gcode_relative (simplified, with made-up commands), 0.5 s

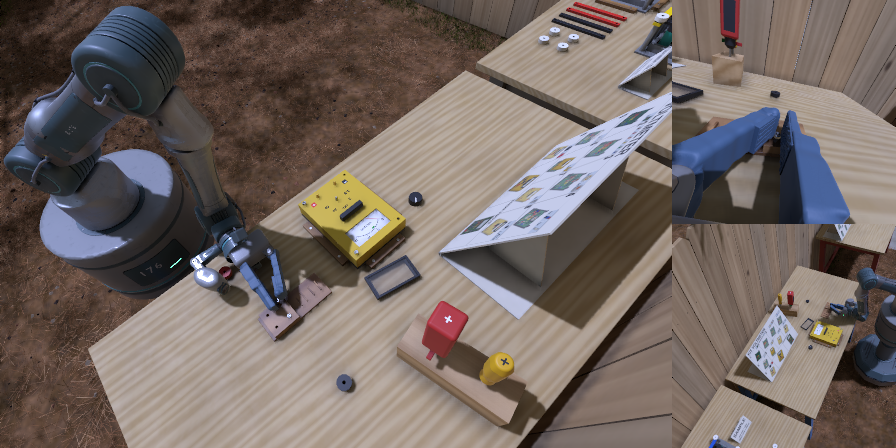R 512 180 42, 99 -5 -11, -6 -100 -7, 8. Base. Camera 837 185 697, -49 25 -84, 62 78 -13

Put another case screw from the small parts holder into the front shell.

G91 G1 X-0.4 Y1.4 Z19.1 A0.0 B0.0 C0.0 S4.7
